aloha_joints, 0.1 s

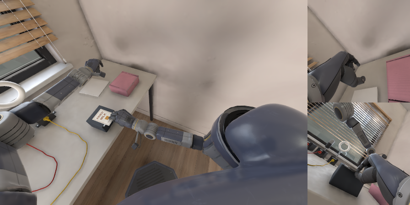R joints 71 22 -121 93 26 18 -8, 448 81 77, 61 64 -47, 32 34 89, 0, tips 15 44 123, 16 56 125, 6 44 69, -9 40 61, -21 39 55. L joints 17 80 -95 45 44 -10 45, 801 60 166, 53 -22 -82, -76 30 -58, 23, tips 15 -20 125, 15 -73 125, 6 -44 74, -10 -40 66, -22 -39 60. Torso joints 604. Base. Camera 102 -28 606, 55 -23 -80, -39 -92 0
[0.290, 1.401, -1.663, 0.782, 0.760, -0.170, 0.789, 0.24, 0.015, -0.020, 0.125, 0.015, -0.073, 0.125, 0.006, -0.044, 0.074, -0.010, -0.040, 0.066, -0.022, -0.039, 0.060, 1.243, 0.387, -2.116, 1.622, 0.460, 0.315, -0.131, 0.00, 0.015, 0.044, 0.123, 0.016, 0.056, 0.125, 0.006, 0.044, 0.069, -0.009, 0.040, 0.061, -0.021, 0.039, 0.055, 0.604, 0.000, 0.000, 0.000]

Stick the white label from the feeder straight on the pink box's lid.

[0.289, 1.402, -1.663, 0.782, 0.760, -0.171, 0.789, 0.24, 0.015, -0.020, 0.125, 0.015, -0.073, 0.125, 0.005, -0.044, 0.074, -0.010, -0.041, 0.066, -0.021, -0.039, 0.060, 1.246, 0.388, -2.116, 1.629, 0.461, 0.302, -0.133, 0.00, 0.017, 0.056, 0.118, 0.019, 0.039, 0.118, 0.006, 0.044, 0.066, -0.009, 0.040, 0.058, -0.021, 0.039, 0.053, 0.603, 0.000, 0.000, 0.000]
